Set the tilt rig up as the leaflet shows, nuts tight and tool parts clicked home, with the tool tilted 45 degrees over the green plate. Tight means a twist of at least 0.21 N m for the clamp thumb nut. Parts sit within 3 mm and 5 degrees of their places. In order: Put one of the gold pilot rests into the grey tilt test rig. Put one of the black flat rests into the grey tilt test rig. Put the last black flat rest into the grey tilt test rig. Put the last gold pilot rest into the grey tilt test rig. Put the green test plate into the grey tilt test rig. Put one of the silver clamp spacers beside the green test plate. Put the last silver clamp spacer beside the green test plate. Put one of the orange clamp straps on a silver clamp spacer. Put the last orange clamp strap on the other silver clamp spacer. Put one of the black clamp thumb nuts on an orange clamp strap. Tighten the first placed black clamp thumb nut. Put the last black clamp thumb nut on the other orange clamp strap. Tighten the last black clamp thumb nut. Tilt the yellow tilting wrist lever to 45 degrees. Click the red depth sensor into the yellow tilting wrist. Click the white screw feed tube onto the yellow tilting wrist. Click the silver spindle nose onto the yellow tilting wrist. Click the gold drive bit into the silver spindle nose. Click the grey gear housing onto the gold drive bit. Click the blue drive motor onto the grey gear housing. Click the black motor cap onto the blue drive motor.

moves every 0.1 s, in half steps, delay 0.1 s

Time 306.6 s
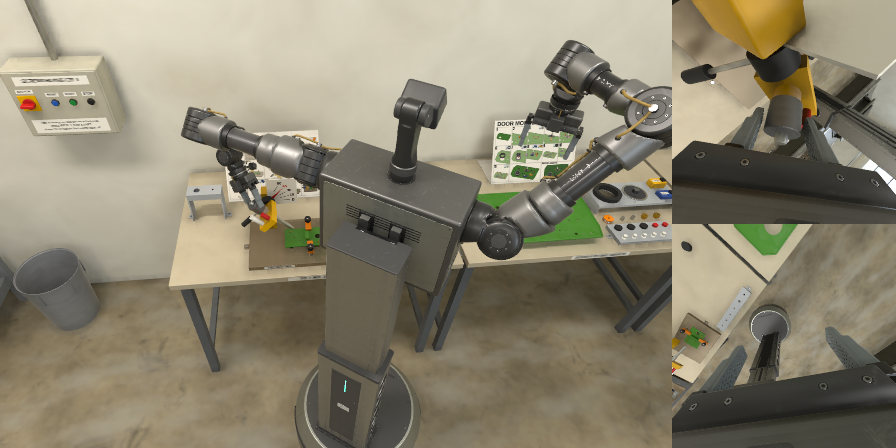C545 R645675501500600500588500453110e658610439 L429780547543578456567439457055e400682532

L476476496
L462462498
L453454500
L465466508e503484503
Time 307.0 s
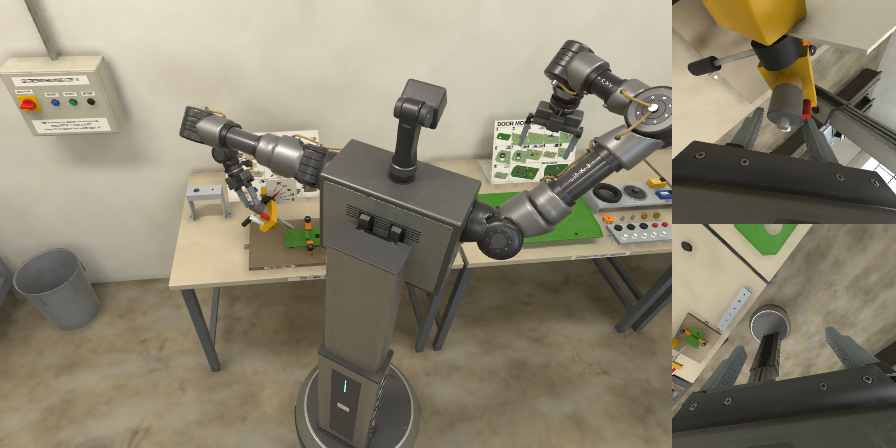C545 R645675501500600500588500453110e658610440 L423774547543579456567439457055e398679529

L479482515
L488494517
L491494520
L491494520
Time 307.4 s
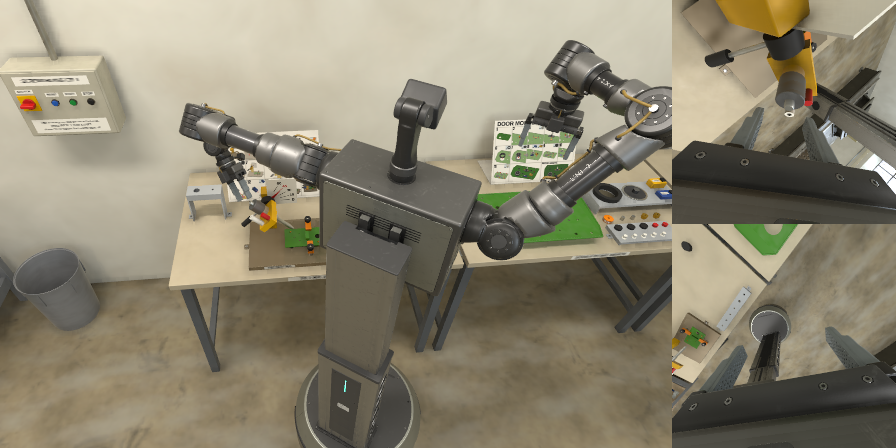C545 R645675501500600500588500453110e658610440 L419770550544578456567439457055e400679532

L490494519e512504521
L490494516e512500521
Re503500500 L490492516e512496524
L491492520e515494524
